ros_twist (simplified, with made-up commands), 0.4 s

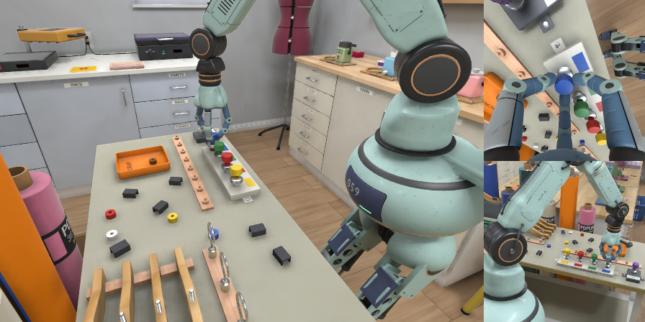R 389 -272 70, 0 0 -100, -61 79 0, 27, tips 0 -22 146, 18 11 147, -18 11 147. Base. Camera 507 478 412, -23 -84 -50, -96 26 1

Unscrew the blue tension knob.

twist: {linear: {x: 0.000, y: -0.001, z: -0.001}, angular: {x: 0.00, y: 0.00, z: 0.01}}
gripper: {position: 0.036}
thumb: {thumb_x: 0.000, thumb_y: -0.001, thumb_z: 0.000}
index: {index_x: 0.004, index_y: 0.002, index_z: 0.000}
middle: {middle_x: -0.005, middle_y: 0.003, middle_z: 0.000}
cmd_vel: {linear: {x: 0.000, y: 0.000}, angular: {z: 0.000}}
